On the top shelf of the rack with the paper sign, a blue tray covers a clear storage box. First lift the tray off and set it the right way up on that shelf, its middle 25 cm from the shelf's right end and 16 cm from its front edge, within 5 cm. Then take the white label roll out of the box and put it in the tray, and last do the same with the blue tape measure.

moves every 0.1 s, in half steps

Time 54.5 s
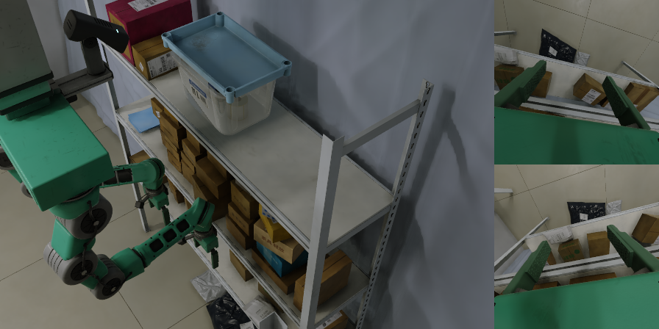C546 R457902524500600500440500580104e391828457 L410902571500600500440500580104e317830552

hold
B497504500
B488513500
B477525500
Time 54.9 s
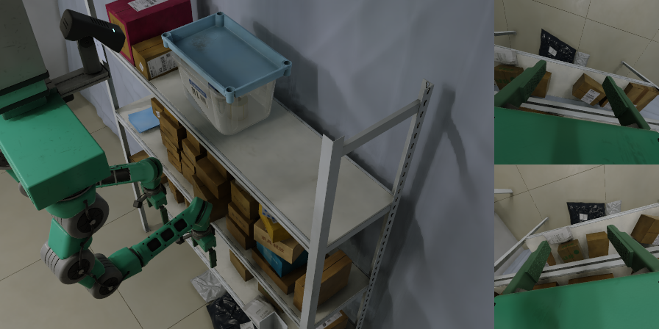C546 R454901525501600500440500580104e389828457 L406901571500600500440500580104e315830553

B468534500
B464539500
B465538500
B471531499
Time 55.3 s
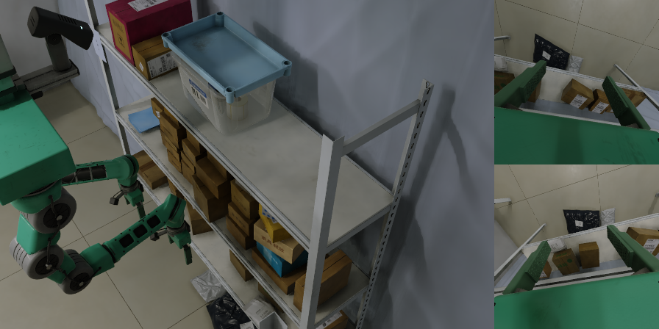C546 R431902529500600500440500580104e368828461 L383902575500600500440500580104e294830557

B481520499
hold
hold
hold
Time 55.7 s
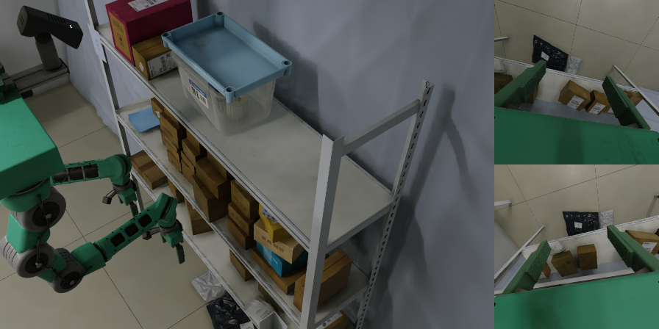C546 R427902529501600500440500580104e361828462 L380902576500600500440500580104e287830558

hold
hold
hold
hold
R500494500 L500494500
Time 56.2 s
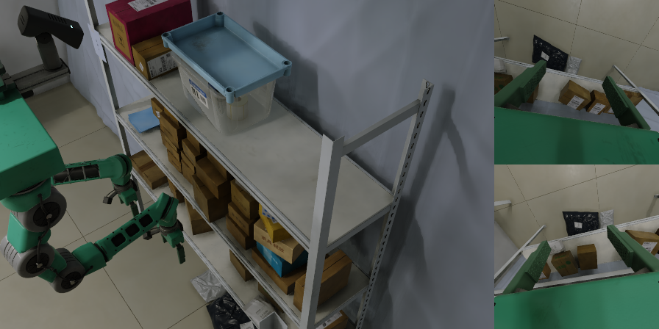C546 R427902529500600500440500580104e361828462 L380902576500600500440500580104e287830558

R500480500e500482500 L500480500e500482500
R500462500e500464500 L500462500e500464500
R500450500e500452500 L500450500e500452500
R500450500e500454500 L500450500e500454500
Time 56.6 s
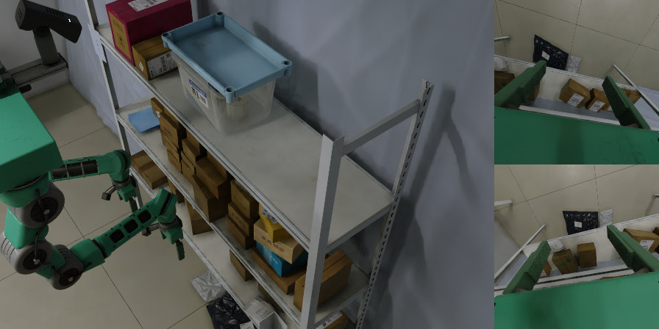C546 R427895529500600500440500580104e361823462 L380895576500600500440500580104e287824558

R500454500e500454500 L500454500e500454500
R500464500e500456502 L500466500e500456500
Re500474500 L500484500e500474500
hold
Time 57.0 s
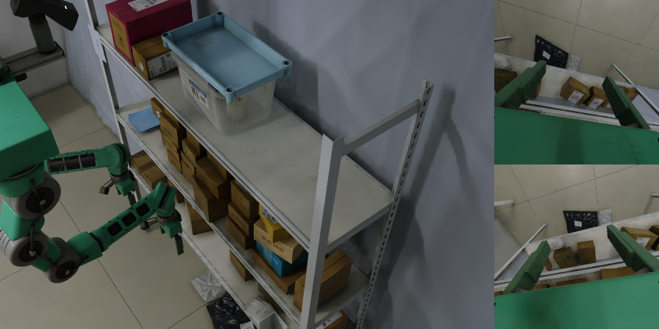C546 R427888529500600500440500580104e361814462 L380888576500600500440500580104e287816558

R500502500
hold
hold
hold
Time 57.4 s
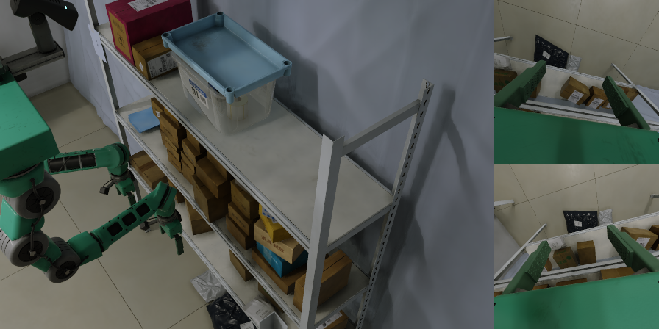C546 R427888529500600500440500580104e361815462 L380888576500600500440500580104e287816558

R500486504502496498460
R501468510504490496460
R503438518506482494460
R504414524507476491500
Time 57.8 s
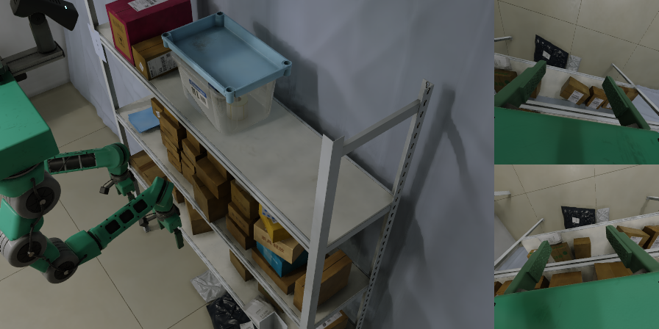C546 R428880531504600503433500574097e360814461 L380888576500600500440500580104e287816558

R507386534509470487460
R507376538509466485460
R507366540509462481461
R507364540507462481500
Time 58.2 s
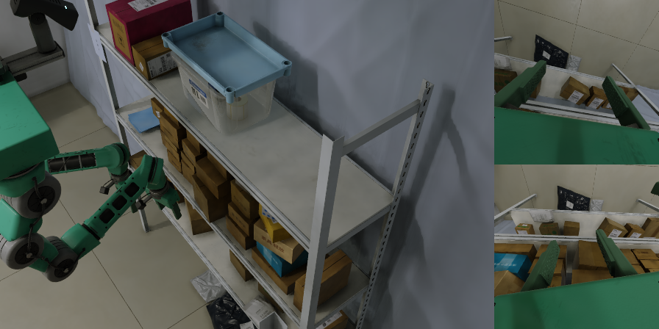C546 R429854539514598511418505556061e360812461 L380888576500600500440500580104e287816558

R507364540507462481500
R509364541507462481500
R507364540504462480500
R507362540504464478500
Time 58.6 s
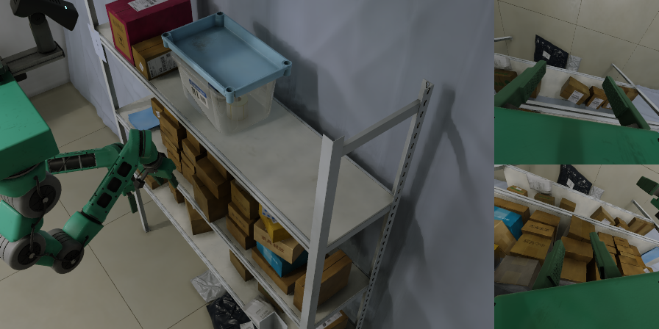C546 R431827547523595520407516533045e364809465 L380888576500600500440500580104e287816558

R509364539502466480500e534480547
R511366539502468480500e537478557
R515366541502470480500
R515366541500472480500
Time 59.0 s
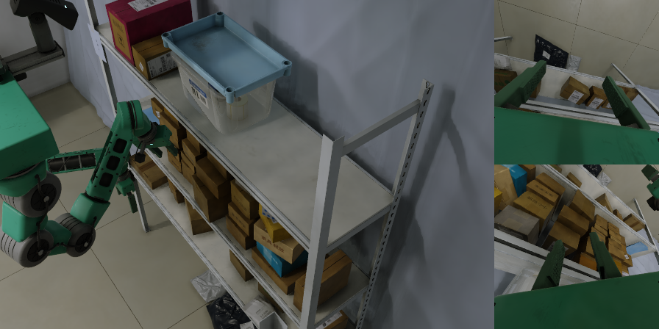C546 R433799555532591528405529513045e371804476 L380888576500600500440500580104e287816558

R517366539500472480500
R517362541500472478500e528426552 Le500502500
R515366539498474478500e522416544 Le500504500
R515364541498474478500
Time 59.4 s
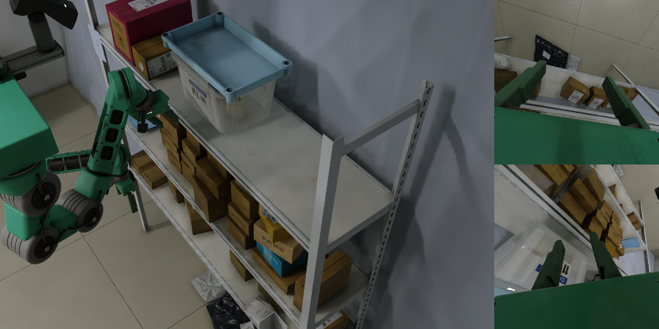C546 R436772563539586533410543494045e378790487 L380888576500600500440500580104e287816558

R517364541500474478500
R517364541500474476500
R517362539498476476500
R517368539496476476500
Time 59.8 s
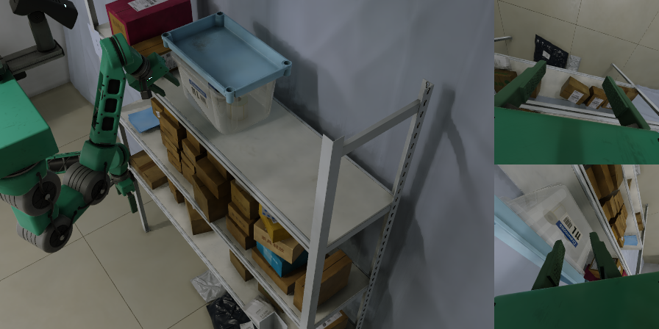C546 R440745571545580539420556478045e384774499 L380888576500600500440500580104e287816558

R521382542493476483500
R528402548489478489500
R539436555484480499500
R547466556479480510500
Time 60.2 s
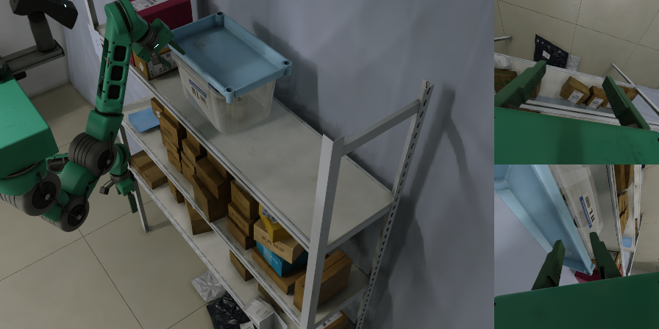C546 R446728581543582538427556461045e390756509 L380888576500600500440500580104e287816558

R550490554475482516500
R548500550476484520500
R537510541481488518500e527414516 Le500502500
R526508528487492513500e519438511 Le500504500
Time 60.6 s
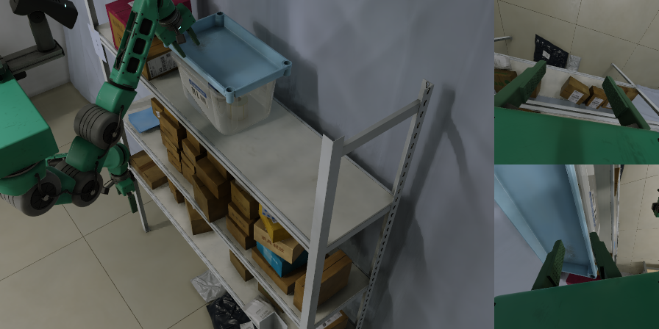C546 R455727590528592528426539445045e398735515 L380888576500600500440500580104e287816558

R515506515e511472507 Le500506500
hold
R502504502500500500500
R500502500
hold
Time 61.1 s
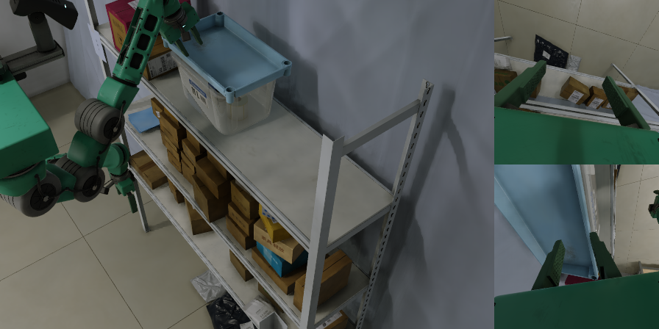C546 R456728591527593526426537444045e399731516 L380888576500600500440500580104e287817558

R500502500
R500508498
R500518496
R498532494
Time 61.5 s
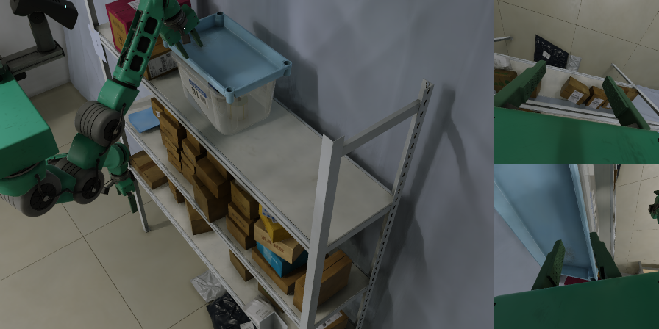C546 R456730590527593527426537444045e399733515 L380888576500600500440500580104e287817558

R498542494
R500548494
R502548496
R504542500e495528490
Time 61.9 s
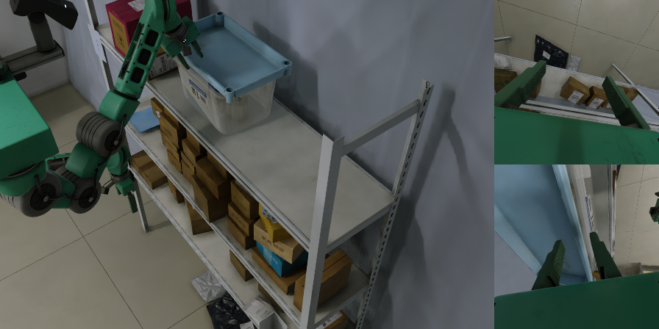C546 R456739589527593527426537444045e398741514 L380888576500600500440500580104e287817558

R504532504e497516490
R504522504e498510494
R502514502e500510498
hold
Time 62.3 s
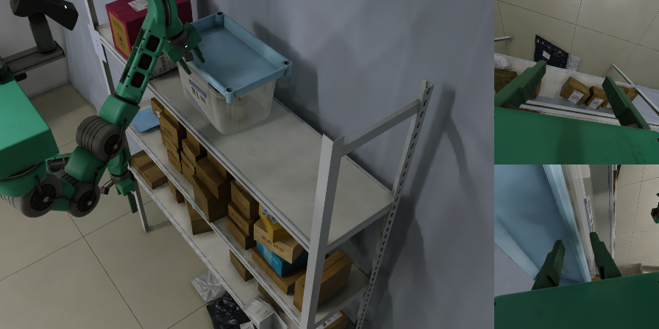C546 R457743590527593527426537444045e397744513 L380888576500600500440500580104e287818558

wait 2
R500500500500500500460
R500500500500500500460
R500500500500500500460
hold
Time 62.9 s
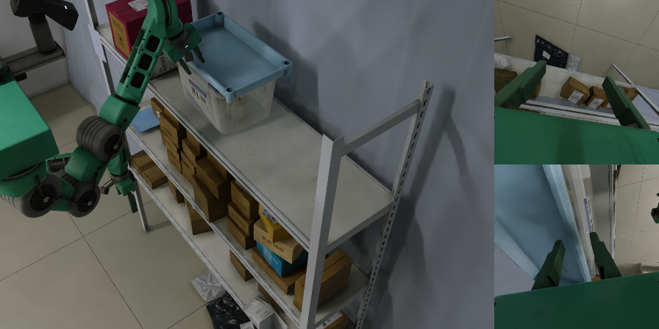C546 R457743590527593527426537444044e397744513 L380888576500600500440500580104e287818558

hold
R500500500500500500463
hold
hold
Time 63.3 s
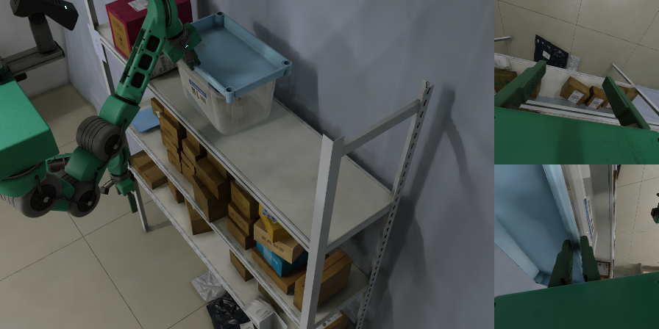C546 R457743590527593527426537444012e397744513 L380888576500600500440500580104e287818558

hold
hold
hold
hold
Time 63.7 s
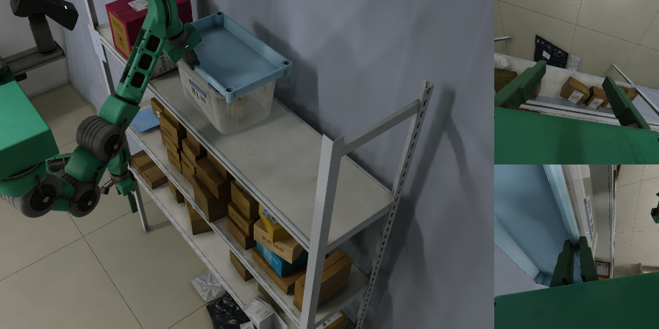C546 R457743590526593526426537444012e397744513 L380888576500600500440500580104e287818558

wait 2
R500494500502500498500
R502486500
R507474493
R517464483504500496500
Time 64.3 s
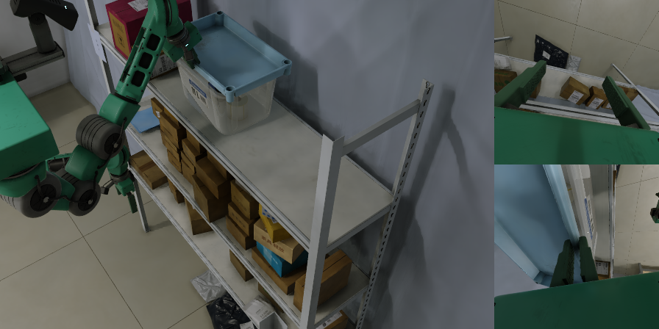C546 R457742589526593526426537444012e398742513 L380888576500600500440500580104e287818558

R533462463506500494500
R552470444506500494500
R572482424
R583492409
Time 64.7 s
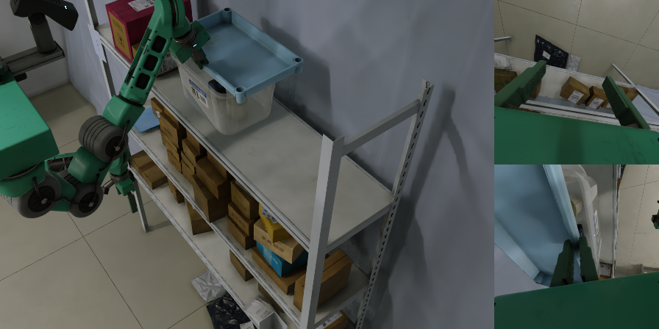C546 R466736579528592529427540444012e402741508 L380888576500600500440500580104e287818558

R588498401
R586498401502502496500
R586500399e539506459
R584500397e541504459
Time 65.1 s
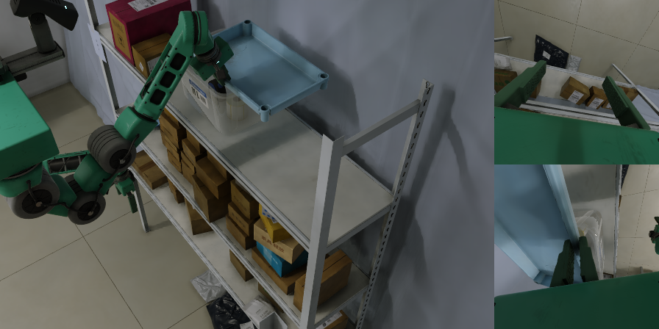C546 R483736559529591529427540445012e409741498 L380888576500600500440500580104e287818558

R584498395e541500457
R582500395e541498457
R582500395e545498456
R582502395e547500458 L500500500
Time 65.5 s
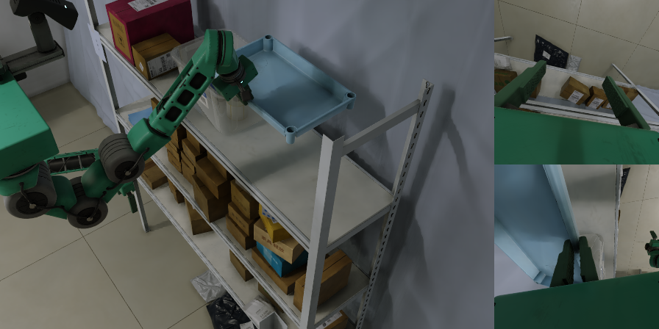C546 R500737537528591529427540444012e417741489 L380888576500600500440500580104e287817558

R576508402e543502458
R569518410e537508461
R552544428500502498500e524526468
R536568449e514550477 Le500504500
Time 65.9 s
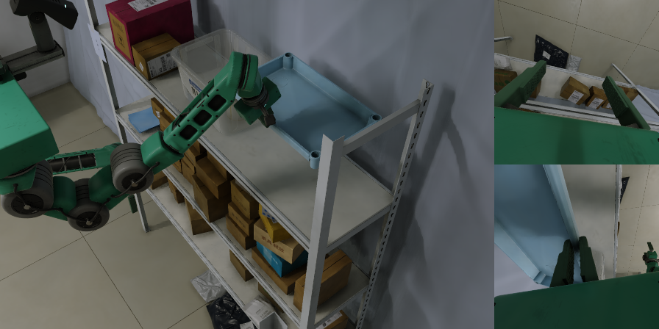C546 R513741519529591528427540445012e424742481 L380888576500600500440500580104e287817558

R518594472e501574486 Le500498500
R505608490e489588491 Le500492500
R498616498502500500500e483590493 Le500494500
R498614500e482584495 Le500496500
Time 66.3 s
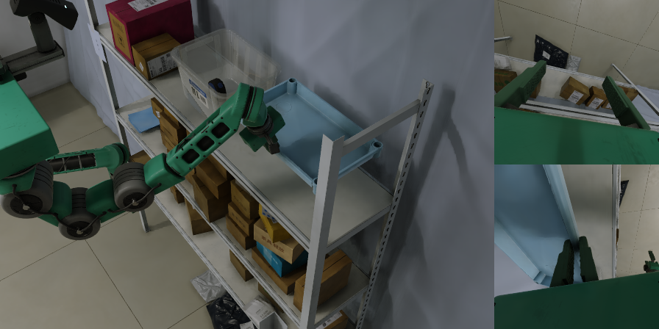C546 R515762515529592528427540445012e422758479 L379888576500600500440500580104e287817558

R500608500e482576495 Le500496500
R500602500500500500500e482568495 Le500496500
R500588500
R500572502
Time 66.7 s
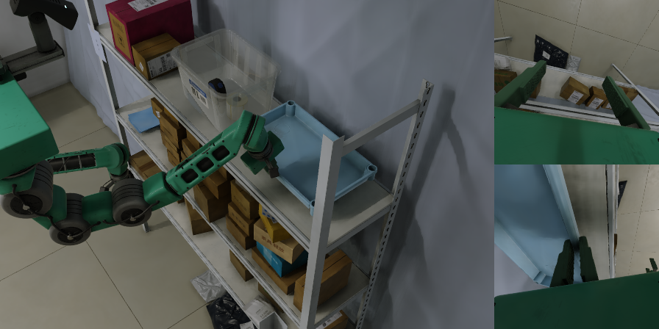C546 R515783515527592527426538445012e419772478 L379888576500600500440500580104e287816558

R500550502
R500532500
R502518500
R502508500
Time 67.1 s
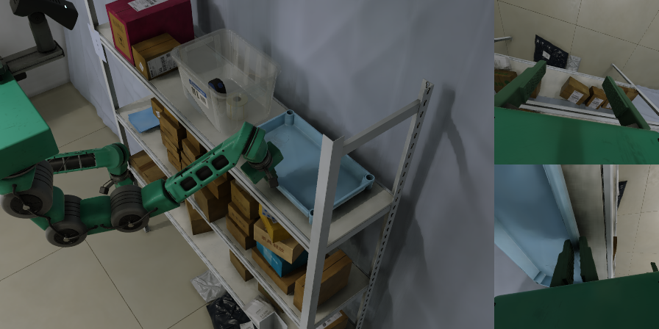C546 R515791515528592527426538445012e417777478 L379888576500600500440500580104e287816558

hold
hold
hold
R500504500500500502528
hold
